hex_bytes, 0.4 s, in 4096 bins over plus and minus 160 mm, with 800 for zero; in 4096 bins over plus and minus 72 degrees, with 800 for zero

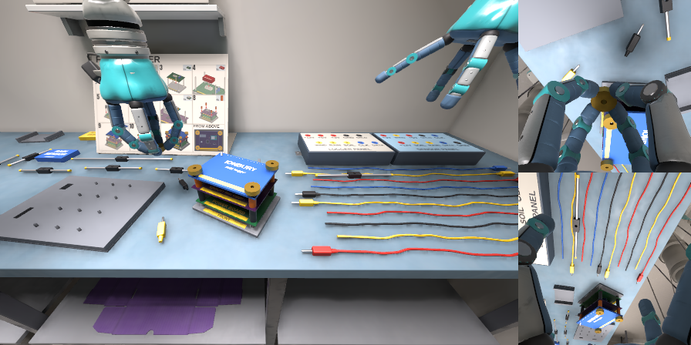R 301 59 307, -15 99 -2, -56 -10 -82, 116, tips 0 -65 123, 96 0 109, 0 65 123, -96 0 109. L -177 130 273, -1 100 0, -36 0 93, 18, tips 0 15 122, 16 0 122, 0 -16 122, -15 0 122. Base. Head 0 34. Camera 265, 0 57 82, 100 0 0

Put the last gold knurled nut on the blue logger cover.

8008008008008008001518008008008008008008008008008008008004A085B7FF7FB802356FA4800800800800800800800800800800800800800800800800800
